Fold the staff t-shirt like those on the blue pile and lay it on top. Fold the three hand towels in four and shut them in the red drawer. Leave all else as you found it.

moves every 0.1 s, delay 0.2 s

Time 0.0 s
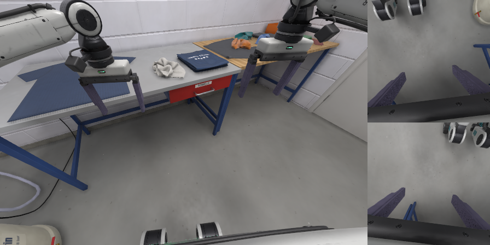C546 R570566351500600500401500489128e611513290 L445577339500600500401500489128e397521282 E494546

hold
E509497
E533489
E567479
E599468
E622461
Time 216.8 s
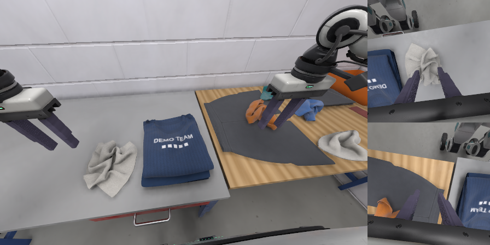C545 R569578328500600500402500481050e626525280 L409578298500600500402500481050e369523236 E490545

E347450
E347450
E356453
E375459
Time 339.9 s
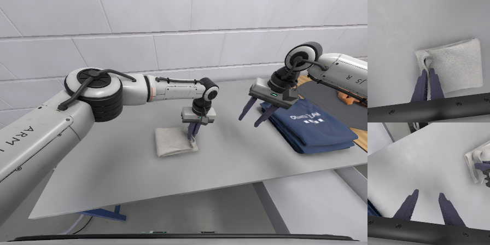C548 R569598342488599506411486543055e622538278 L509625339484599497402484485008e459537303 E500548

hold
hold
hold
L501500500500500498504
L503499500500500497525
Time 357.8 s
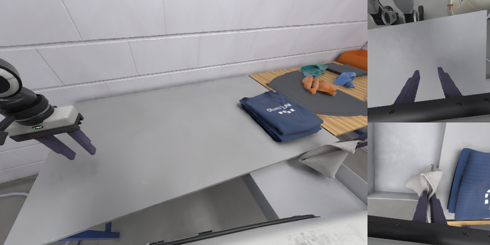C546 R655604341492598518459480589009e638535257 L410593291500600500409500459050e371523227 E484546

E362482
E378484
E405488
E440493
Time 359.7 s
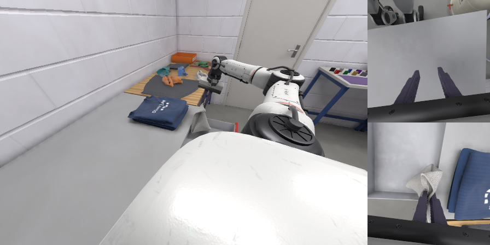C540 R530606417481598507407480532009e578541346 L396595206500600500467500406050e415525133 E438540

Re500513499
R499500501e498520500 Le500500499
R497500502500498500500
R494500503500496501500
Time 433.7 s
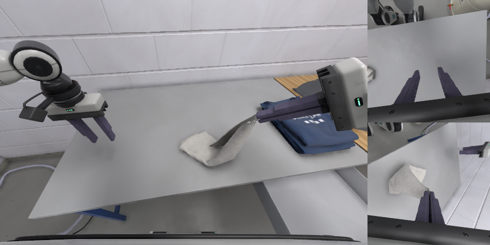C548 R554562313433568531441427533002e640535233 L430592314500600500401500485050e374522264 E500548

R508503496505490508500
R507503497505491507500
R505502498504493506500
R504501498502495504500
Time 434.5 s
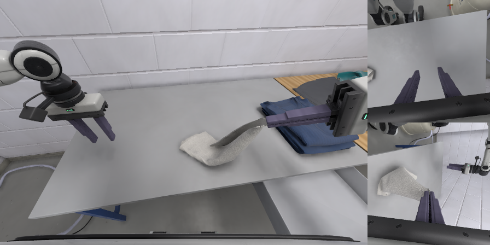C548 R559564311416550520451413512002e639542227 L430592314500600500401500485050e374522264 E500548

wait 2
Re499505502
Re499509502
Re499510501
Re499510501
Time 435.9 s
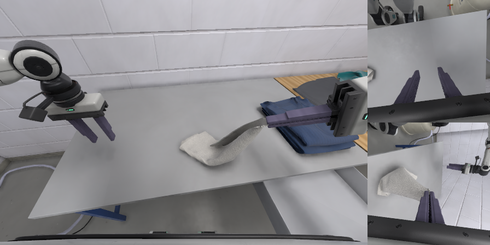C548 R559564311416550520451414512002e637557230 L430592314500600500401500485050e374522264 E500548

hold
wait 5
R499500501501499500500 B500500499
L501500501 B500500498
B500500497
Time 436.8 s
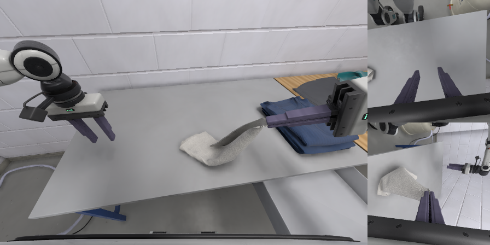C548 R559564311416550520451414512002e637558230 L430592314500600500401500485050e374522264 E500548

R499500500 L501500501 B500500497
R498500500 L501500500500501500500 B500500497
R498500501500499500500 B500500496
R498500502 L501500500 B500500495
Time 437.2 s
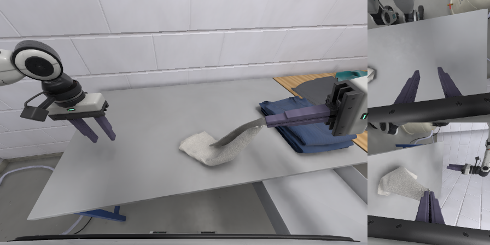C548 R559564311416550520451414511002e637557231 L430592315500600500401500485050e375522264 E500548

R498499502 L501500501 B500500495
R497499501500499500500 B500500495
R496500502 B500500495
R496500503500499501500 B500500494
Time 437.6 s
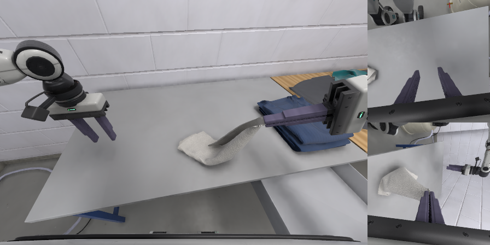C548 R558564312416550519451414510002e637555231 L430592315500600500401500486050e375522264 E500548

R496500502500499501500 L501500501 B500500493
R496500502500499500500 B500500493
R496500502500499500500e501492505 L501500501 B500500493
R496499503501499500500e500496506 B500500492
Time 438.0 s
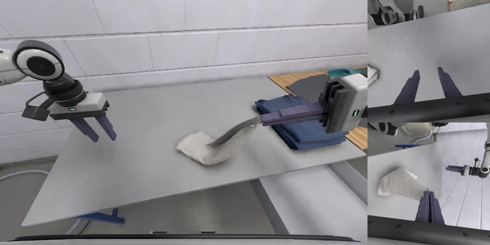C548 R556564313415550517451413510002e638550233 L431592315500600500401500486050e375522265 E500548

R496500503501499500500e499501507 L501500500500501500500 B500500492
R496500503500498500500e499505507 B500500492
R494500503500498501500 B500500492
R494500503 B500500492
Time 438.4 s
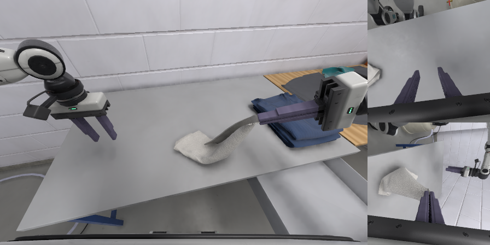C548 R554564314415551516450414509002e638550236 L431592315500600500401500487050e375522266 E500548

R494500503500499500500 B500500491
R494500503500498500500 L501500500 B500500491
R494500503500498500500e497505511 B500500491
R494500503500498500500e497505510 B500500491
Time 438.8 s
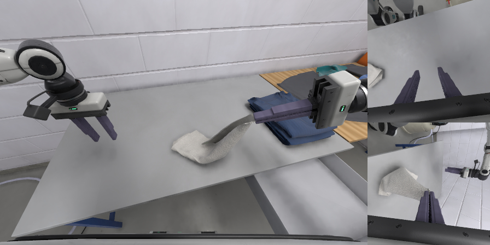C548 R552564315415550514450414508002e637552239 L431592315500600500401500487050e375522265 E500548

R494499503e496506511 B500500491
R494500503500498500500e497506509 B500500492
R494500503 L499500500 B500500492
R494500503501498500500 B500500492
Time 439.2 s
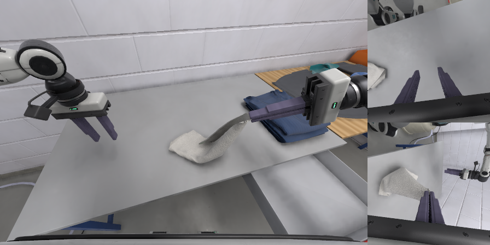C548 R549564316414550511450414506002e636555244 L431592315500600500401500487050e376522266 E500548

R494500503 L500500500 B500500491
R495500503500499501500 B500500492
R495500503500498501500 B500500492
R494500502500498500500 B500500492
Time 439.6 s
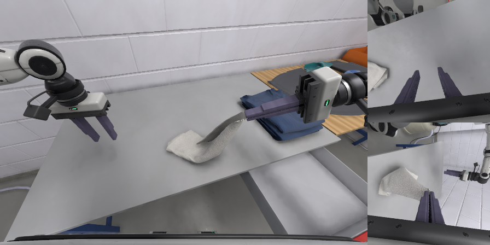C548 R546564317414551509450414505002e634557248 L431592315500600500401500487050e375522265 E500548

R494499502 L499500500 B500500493
R494499502500499500500 B500500493
R494500502500498500500 L499500499 B500500493
R495500503 B500500494
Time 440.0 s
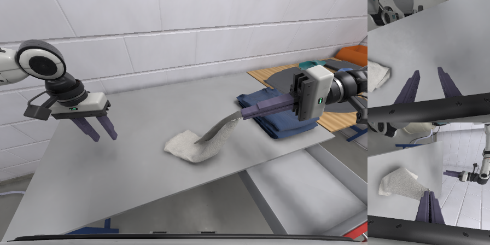C548 R544564318414550507450414504002e632559251 L431592315500600500401500487050e375522265 E500548

R496500502500499500500 L499500500500499500500 B500500495
R495500501500498500500 B500500495
R496500502 B500500495
R497500502 L500500499 B500500495
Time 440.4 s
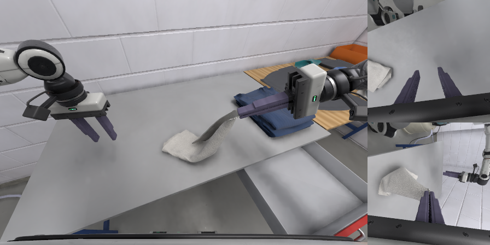C548 R541564319414551505450414503002e630562255 L431592315500600500401500486050e375522265 E500548

R497500501501499501500 B500500496
R496499501 L499500499 B500500497
R497500501500499500500 B500500497
R497500501 L499500500 B500500497
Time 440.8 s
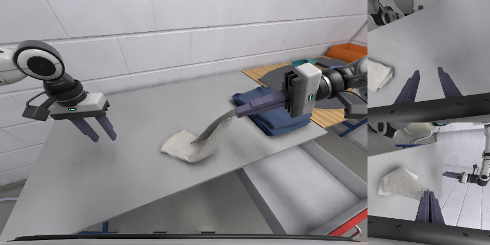C548 R540564320414550504450414502002e629562257 L431592315500600500401500486050e375522265 E500548

L499500499
R498499501500499500500 B500500499
L499500499500499500500
R499500501 L499500500
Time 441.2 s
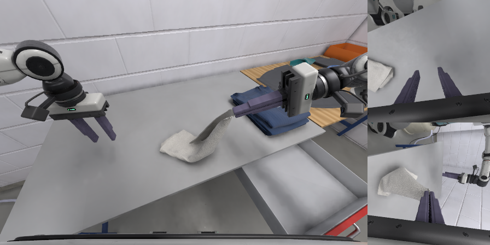C548 R539564320414550503450414501002e629563258 L430592315500600500401500486050e375522264 E500548

R499501500 L499500499
hold
hold
hold
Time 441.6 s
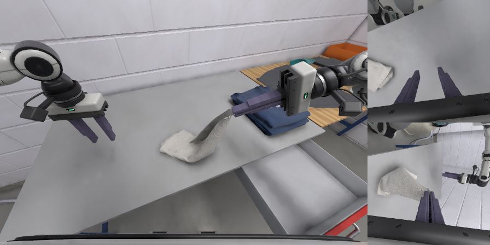C548 R538564321414550502450414501002e628563259 L430592314500600500401500485050e374522264 E500548

hold
hold
hold
hold
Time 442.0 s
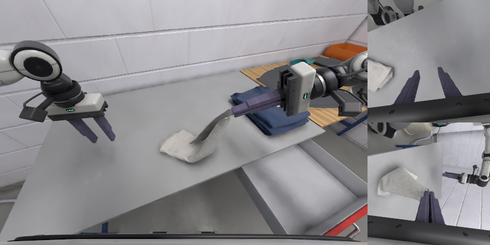C548 R538564321414550502450414501002e628563259 L430592314500600500401500485050e374522264 E500548

R500500500500501500500 L502501501500503500500
R500500500500502499500 L504501502500506500500
R500499500500502498500 L507501504500509500500
R500499501500503498500 L509502505500512500500
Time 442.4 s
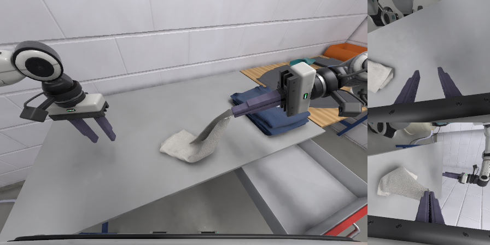C548 R538564321414551503449414502002e628563259 L430593315500600500401500488050e375522264 E500548

R499500501499504498500 L511503506500514500500
R499499500499504498500 L513503507500516500500
R500499500500504498500 L514503507500517500500
R500499500500505497500 L514504507500517500500
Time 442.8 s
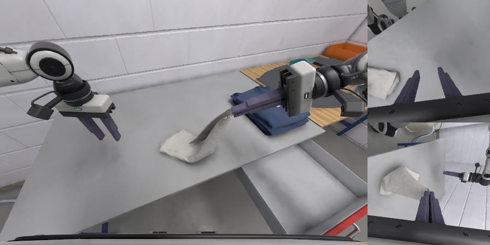C548 R538564321416554508446416506002e629561258 L435594317500600500401500511050e378522270 E500548

R500499500499505497500 L514504508501516499500
R500499500499504497500 L514504508501516499500
R500500501499504497500 L515504508500517500500e511498513
R500500501499505497500 L516504508500517500497e513497514
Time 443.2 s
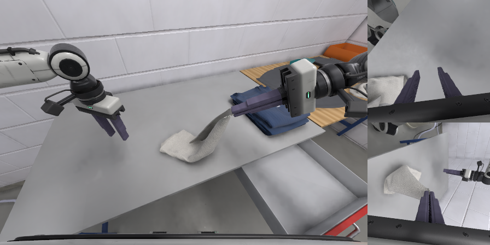C548 R538564321419558512443418510002e630559257 L441595320500600500405500532050e381522274 E500548

R500499500500505498500 L516505508500516500500e512499513
R500499500500505497500 L515505508500516500500e513500513
R500500500499505497500 L516505509500517500500
R500500500499504497500 L517505509500517500500
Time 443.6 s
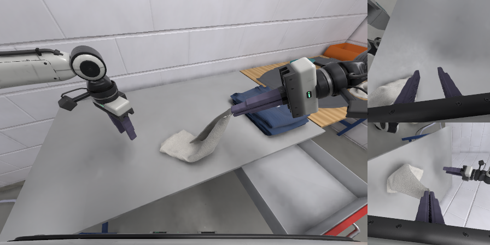C548 R538564321423561518441421514002e631557257 L447597324500600500417500555050e386522280 E500548

R500499501499504497500 L517505509501516500500
R500499501499505497500 L517505509501516499500
R500499500499505497500 L517506509500517499500
R500499500499505497500 L517506509500517500500
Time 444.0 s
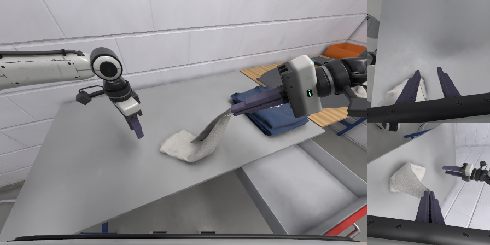C548 R538563321427565522438424520002e631556258 L455600328500600500434500575047e393522286 E500548

R500500500499504497500 L517506509501516500500
R500499500499504497500 L518505510501516500500
R500499501500505497500 L518506510500517500500e518501511
R500499501499505497500 L518506510500517500500
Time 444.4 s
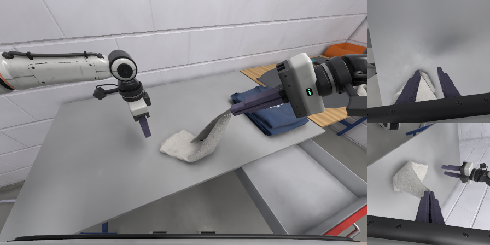C548 R538563321433569526436428526002e631554259 L463602333500600500458500591047e401525293 E500548

R500500500499504497500 L518506510500516500500
R500499500499503497500 L519506509500516500500
R500499500498503498500 L519506510499517499500
R500499500498504498500 L519507511499517500500
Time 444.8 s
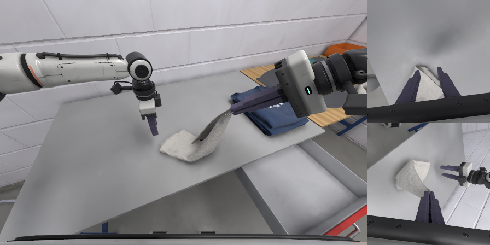C548 R538563322438572530435431531002e630553262 L472605337499600499483501598047e410526297 E500548

R500499500498504497500 L520508510499516500500
R500499499498503497500 L521508510499516500500
R500499500499503497500 L521507511500516500500
R500500500499503497500 L522508512500517500500
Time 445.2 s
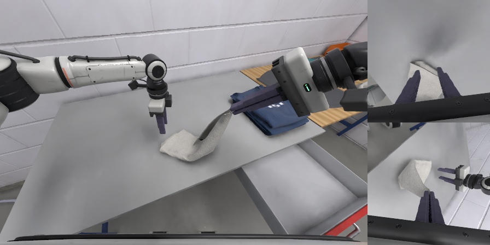C548 R538562321442575531434434536002e629552264 L479608341499600497505503600047e417529301 E500548

R500499500498503497500 L522508512499517500500e530506506
R500499500498503497500 L522509512499516500500e530504504
R501499500498503497500 L522509512500516500500
R500499500498503497500 L522509512500516500500
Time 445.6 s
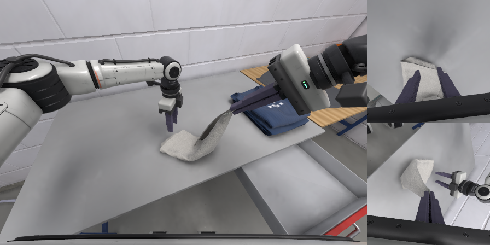C548 R538562321447579532433438541002e627551268 L490612347498600495533506594047e433533304 E500548

R500499500499503498500 L521508511499515500500
R500500500499503498500 L517506509499512500500
R500500500499502498500 L513505507500509500500
L509504505501507500500
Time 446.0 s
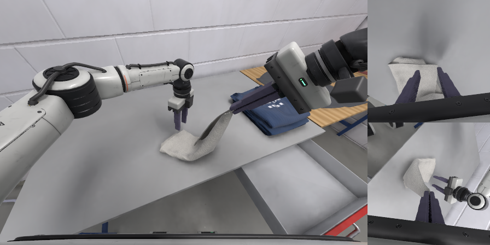C548 R538562321451581532432441544002e626550270 L498615351496600494552507585047e445536305 E500548

R500499500 L505502503
hold
hold
hold
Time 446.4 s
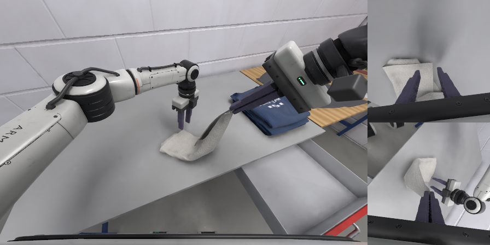C548 R538562322452582532432442546002e625549272 L501617353496600494558507581047e452538304 E500548

hold
hold
L500504500500501500497
L500509499500502500500
L501515498500503500500
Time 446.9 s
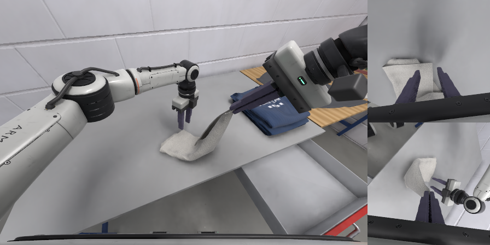C548 R538562322452582532432442546002e625549272 L501617353496600495559507581047e452539304 E500548

L501518498500504500500
L501519498500504500500
L501518499500503500500
L501514499500503500500
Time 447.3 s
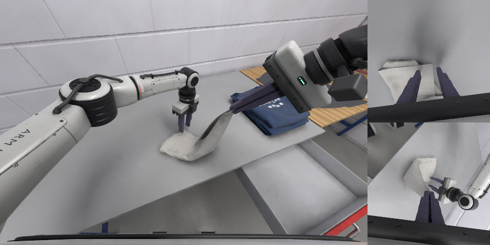C548 R538562322452582532432442546002e625549272 L502625352495600494563507577044e453543304 E500548

L501510499
L501505500
L500502500
hold
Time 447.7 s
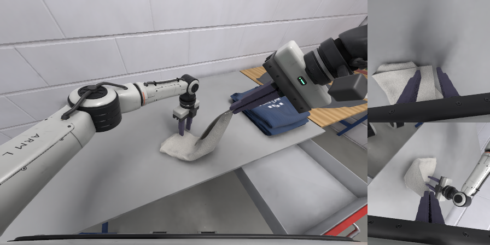C548 R538562322452582532432442546002e625549272 L502629352495600494565507576044e454546303 E500548

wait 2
L500501500
L500502500
hold
L500501500
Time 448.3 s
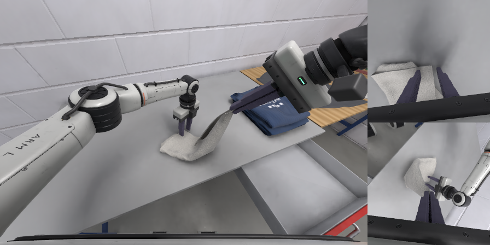C548 R538562322452582532432442546002e625549272 L502630352495600495565507576044e454546303 E500548

L500502500
hold
L500502500
L500502500500501499494
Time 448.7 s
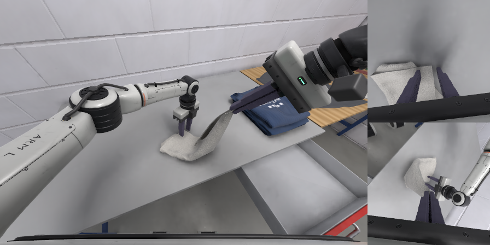C548 R538562322452582532432442546002e625549272 L502630352495600495565507576044e454546303 E500548

L499502499
L498502498500500500488
L497502497
L497501497500500500485
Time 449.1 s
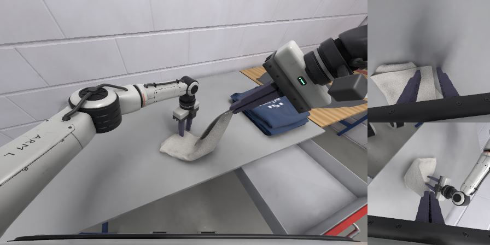C548 R538562322452582532432442546002e625549272 L502631352496600495566507575044e453547303 E500548

L497502497
L497502497500500500490
L497502497500500500490
L498503497500500500496
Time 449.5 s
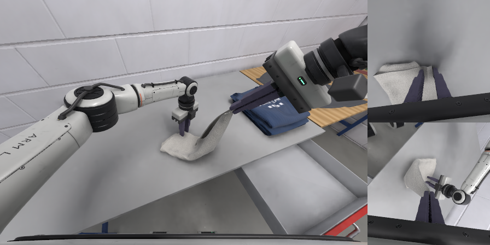C548 R538562322452582532432442546002e625549272 L501630351496600495566507575025e451546304 E500548

L497503497
L497503497500500500496
L497502496
L497503496
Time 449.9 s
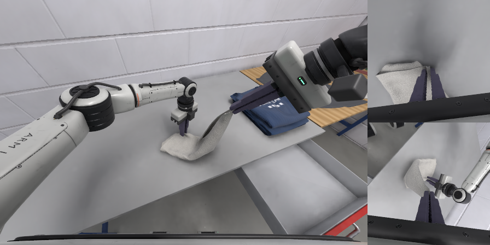C548 R538562322452582532432442546002e625549272 L500630349495600495566507575007e448546304 E500548

hold
L498503498
hold
hold
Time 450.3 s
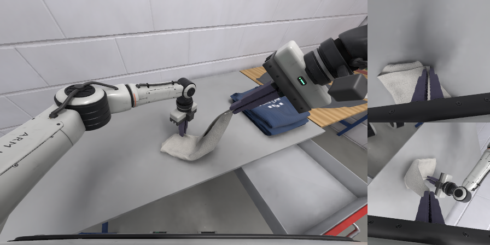C548 R538562322452582532432442546002e625549272 L499630349496600495566507575006e447545304 E500548

hold
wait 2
R500499501499502500500 L497497499500498500500
R499498503499504499500 L495490499501496499500
R499497504500505499500 L493482501502495499500
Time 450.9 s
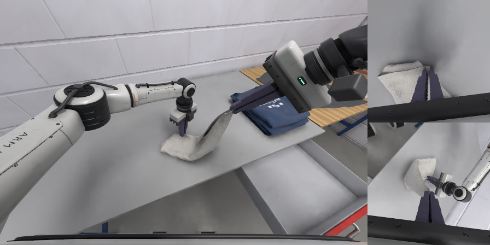C548 R538561322453582533433443547002e625549272 L499630348496600495565507576006e446545304 E500548

R498496505500506499500 L492475501502493499500
R498495506499507499500 L491470501502492498500
R498494507499508499500 L489468501503491498500
R497494509500509499500 L487467502503490498500
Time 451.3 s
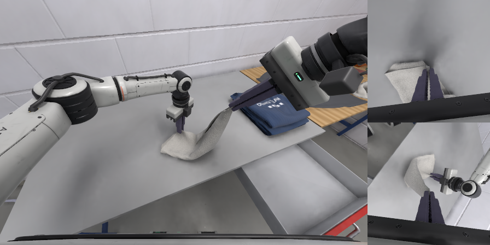C548 R537560323456583536436444552002e623548275 L496621348498600498558503581006e440541305 E500548

R498494509499509499500 L486468501503490498500e478478497
R497494509499509500500 L485470501503491498500
R497495509499509500500 L484471502503491498500
R497496510499509499500 L483472502503492498500
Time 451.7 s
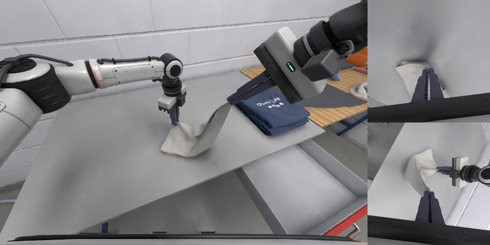C548 R536557327462584540442445561002e619546280 L490607349501600503546497589006e430533304 E500548

R496495511499509499500 L482472503504494499500
R496495511499509499500 L481472503504495499500
R496495512499509499500 L480473503504495499500
R495496512498509500500e491488509 L479474504505495499500
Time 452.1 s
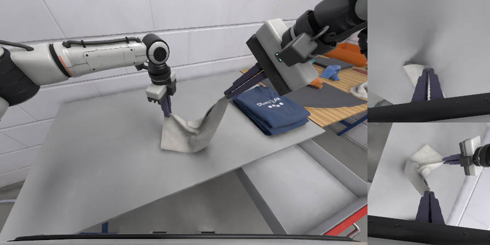C548 R534555332470585543452447570002e613542287 L481593350503599510535489593006e417524300 E500548

R495496512498509500500e493483507 L478474505505494500500e482485490
R495495513499509499500e491484507 L478474504504494500500e483484489
R495496513499509499500e489485508 L477474504504495499500
R495496514498509500500e489483507 L475476505504495499500
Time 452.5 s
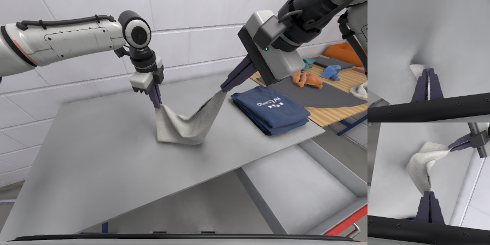C548 R532553338477586545461450577002e608536291 L472581352503598518526482595006e409518296 E500548

R494495514499509500500e489486507 L475475506505494499500
R494496514499509500500e485490509 L474476505505494499500
R494497515499509499500e487487507 L473477505504495500500
R493496516499508499500e486482506 L472477507504495500500
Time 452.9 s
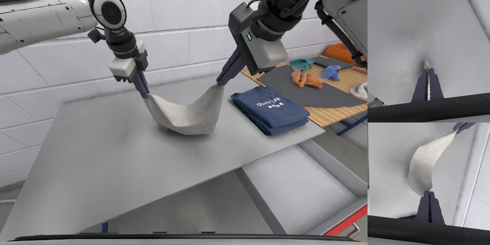C548 R529551344484588545472452583002e603530294 L460570354503597526518474595006e400515290 E500548

R493496516499508500500e484487507 L471477507505494499500
R493496517498509500500e482491508 L470478507505494499500
R493497517498509499500 L469479507505495499500
R492496518499509499500 L468480507505495499500
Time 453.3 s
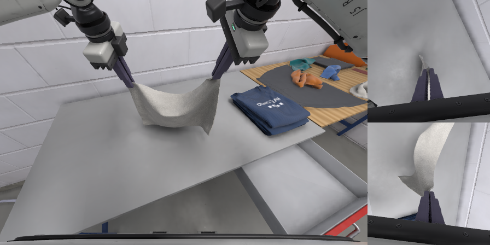C548 R526550351490589544483455588002e595524298 L448560357501595532510468594006e394512284 E500548

R492497517499509500500 L468481507505494499500
R493497516499508500500 L471483506504495500500
R494497514500507499500 L476486505503496500500
R495498511500505500500 L481490504503497500500
